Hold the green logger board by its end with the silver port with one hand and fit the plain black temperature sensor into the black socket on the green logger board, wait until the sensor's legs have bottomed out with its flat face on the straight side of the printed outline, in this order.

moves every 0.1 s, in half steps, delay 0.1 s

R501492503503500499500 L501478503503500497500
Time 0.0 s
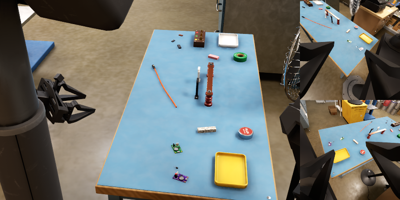C534 R587629446436550558548467581066 L459638451579548538543500410066

R492498504501492496500
R482506505501480490462
R462520509499462483500
R446530512497446476500
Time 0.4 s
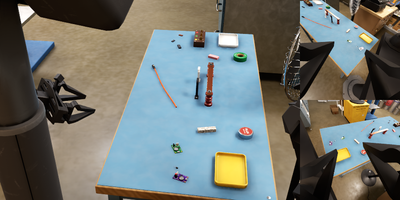C534 R585631446434552555543466584039 L459639451579549538543500410066

R433538514496430472500
R422544513498420468500
R418550514500414466500
R415554517503410465500
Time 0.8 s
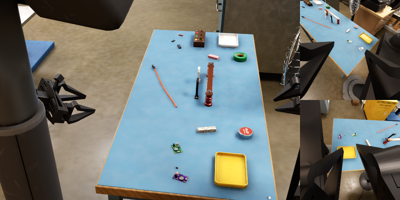C534 R574638447427563527505466594028 L459639451579549538543500410066

R416556520507408464500
R418558520511408466500
R418558522515408467500
R418560522517408467500
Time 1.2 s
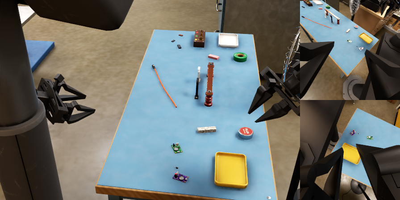C534 R561649449435576492454469583028 L459639451579549538543500410066

R415560524520408469500
R414562525524406472500
R412562527527406473500
R409562530529408475500
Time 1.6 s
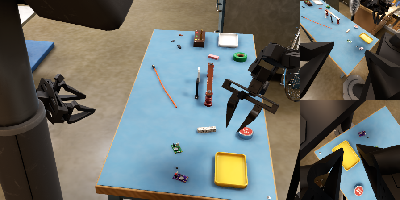C534 R548660451458586472415474546028 L459639451579549538543500410066

R404562531530408478500
R402562532532408479500
R399562535533408481500
R394562536533408481500
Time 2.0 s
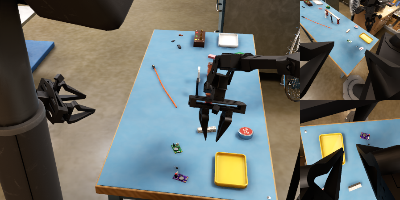C534 R534672455486594470401484496028 L459639451579549538543500410066

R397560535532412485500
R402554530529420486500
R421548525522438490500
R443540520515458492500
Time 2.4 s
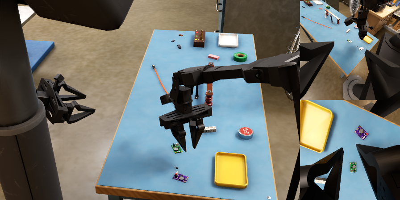C534 R520683458507598482413497450028 L459639451579549538543500410066

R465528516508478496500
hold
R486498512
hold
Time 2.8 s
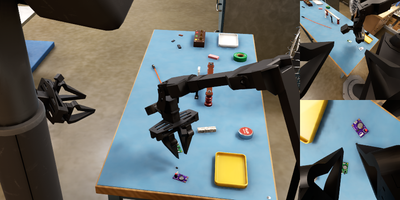C534 R515689459513598486420501440028 L459639451579549538543500410066

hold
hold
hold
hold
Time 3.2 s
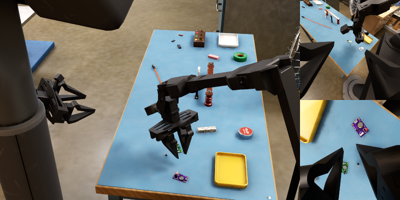C534 R515689459513598486420502440028 L459639451579549538543500410066

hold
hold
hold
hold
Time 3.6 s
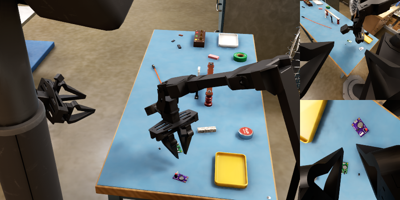C534 R515689460513598486420502440028 L459639451579549538543500410066

R477484526505510504500
R465480546505522506500
R447476567504534508500
R439474581503542509500
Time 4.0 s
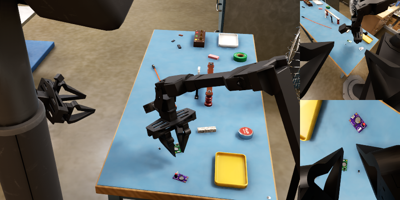C534 R512689462511598486417502444028 L459639451579549538543500410066

R434474590505544510500
R435478586505542510500
R447494567502532507500
R461510544501520504500
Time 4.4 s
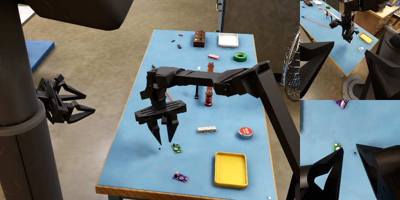C534 R503688474505599485406499465028 L459639451579549538543500410066

R477510526499512502500
hold
hold
hold
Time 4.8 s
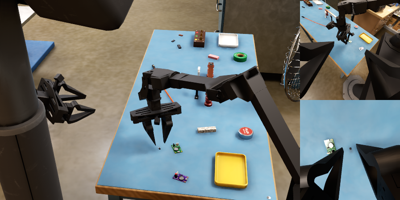C534 R500692477505598482404499470028 L459639451579549538543500410066

R494482511
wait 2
R495494517505500504489
R493506521505498504500
R494516525505496504500
R496516526
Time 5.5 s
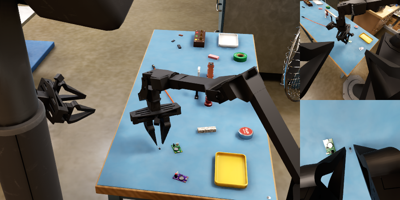C534 R500693477505598482405499470017 L459639451579549538543500410066

R497506524
hold
hold
hold
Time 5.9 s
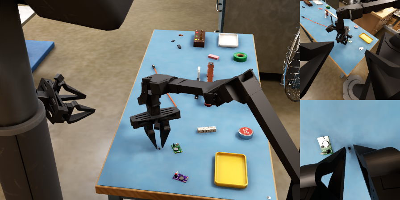C534 R500697478505598482405500469017 L459639451579549538543500410066

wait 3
R496486513
R498488514503500503500
R498492512
R499494510502500501500
R497492510
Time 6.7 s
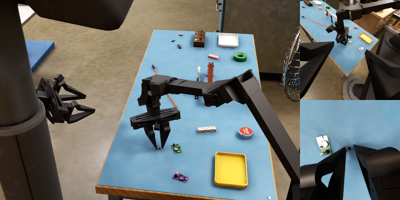C534 R500698478506598482405500469017 L459639451579549538543500410066

hold
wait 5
R497490510503500503496
hold
hold
